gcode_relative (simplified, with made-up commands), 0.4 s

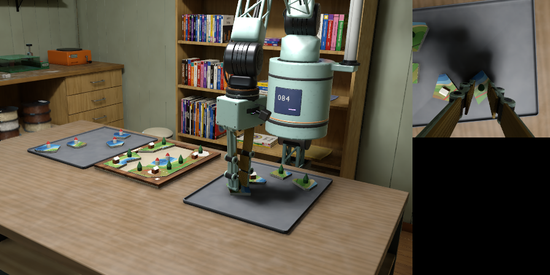R 875 161 841, 0 0 -100, 97 -23 0, 32. Camera 1838 663 1298, -81 -51 -29, -54 84 2

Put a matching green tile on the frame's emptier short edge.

G91 G1 X-0.5 Y-0.2 Z-0.8 A0.0 B0.0 C0.0 S0.5
